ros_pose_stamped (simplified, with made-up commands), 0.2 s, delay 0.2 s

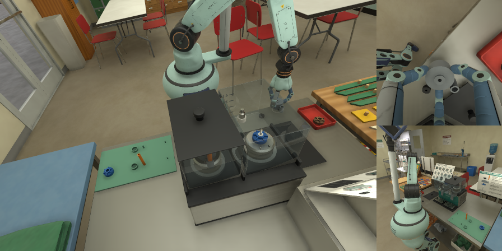R 216 377 782, 1 0 -100, 98 21 1, 51, tips 0 -32 146, 30 17 146, -30 17 146. Base. Camera 868 -132 1418, -71 5 -70, 21 97 -15
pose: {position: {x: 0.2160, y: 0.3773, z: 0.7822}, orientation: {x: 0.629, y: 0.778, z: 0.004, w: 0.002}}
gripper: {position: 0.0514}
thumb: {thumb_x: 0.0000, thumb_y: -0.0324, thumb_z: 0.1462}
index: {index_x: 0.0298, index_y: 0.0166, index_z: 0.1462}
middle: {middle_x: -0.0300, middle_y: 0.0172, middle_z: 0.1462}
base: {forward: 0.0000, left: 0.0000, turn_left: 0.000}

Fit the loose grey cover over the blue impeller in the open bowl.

pose: {position: {x: 0.2555, y: 0.3420, z: 0.8761}, orientation: {x: 0.629, y: 0.777, z: 0.003, w: 0.002}}
gripper: {position: 0.0369}
thumb: {thumb_x: 0.0000, thumb_y: -0.0180, thumb_z: 0.1415}
index: {index_x: 0.0103, index_y: 0.0063, index_z: 0.1387}
middle: {middle_x: -0.0107, middle_y: 0.0060, middle_z: 0.1385}
base: {forward: -0.0002, left: 0.0000, turn_left: 0.000}
